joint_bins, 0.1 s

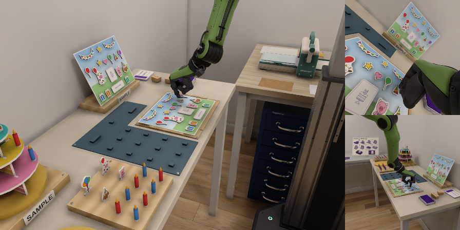R joints -56 50 81 -47 127, 1 -601 27, -14 -5 -99, -4 -100 5, 0, tips 21 44 80, 17 51 125, 6 43 75, -10 40 66. Torso joints 880. Base. Camera 917 -229 522, -79 -35 -51, -40 92 -1

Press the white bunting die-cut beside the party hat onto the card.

133 127 121 127 127 0 128 128 128 128 127 128 128 128 128 128 128 128 128 128 128 128
